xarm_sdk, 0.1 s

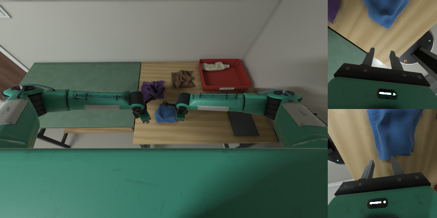R 489 -83 75, 8 8 -99, 100 0 8, 48. L 456 108 126, 8 -7 -99, -87 -49 -3, 44. Base. Head 0 60. Camera 123 0 814, 50 0 -87, 0 -100 0
right.set_servo_cartesian([489.1, -82.8, 74.6, 175.4, -4.6, 90.3])
right.set_gripper_position(368)
left.set_servo_cartesian([455.9, 107.8, 125.7, -178.2, -5.6, -60.9])
left.set_gripper_position(343)
base.move(0.0, 0.0, 0.0)
head.move(0.0, 59.9)

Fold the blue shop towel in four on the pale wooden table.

right.set_servo_cartesian([489.2, -81.0, 69.7, 175.5, -5.6, 90.3])
left.set_servo_cartesian([464.4, 91.8, 113.2, -178.0, -6.3, -68.9])
base.move(-0.1, 0.0, 0.0)
head.move(0.0, 60.0)
